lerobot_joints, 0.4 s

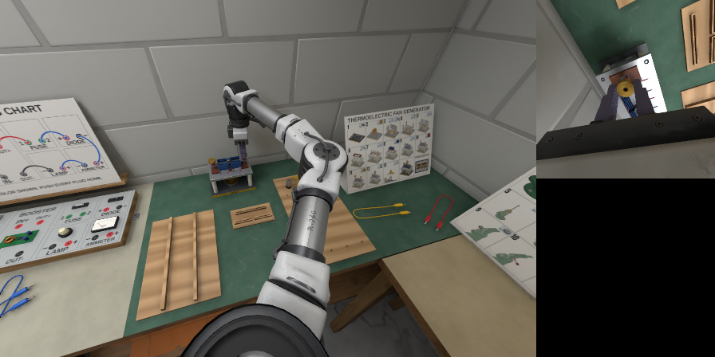R joints 35 97 -86 67 -85 97 -55, 875 -12 141, 0 0 -100, -100 5 0, 25. Torso joints 661. Base. Camera 251 -12 591, 72 -11 -69, -15 -99 0
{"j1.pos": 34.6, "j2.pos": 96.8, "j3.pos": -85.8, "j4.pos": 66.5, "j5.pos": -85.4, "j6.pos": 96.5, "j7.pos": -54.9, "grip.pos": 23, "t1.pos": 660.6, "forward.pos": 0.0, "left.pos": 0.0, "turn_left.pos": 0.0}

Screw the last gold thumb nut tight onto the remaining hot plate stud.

{"j1.pos": 34.6, "j2.pos": 97.4, "j3.pos": -86.7, "j4.pos": 66.4, "j5.pos": -84.5, "j6.pos": 96.0, "j7.pos": -20.5, "grip.pos": 15, "t1.pos": 660.6, "forward.pos": 0.0, "left.pos": 0.0, "turn_left.pos": 0.0}
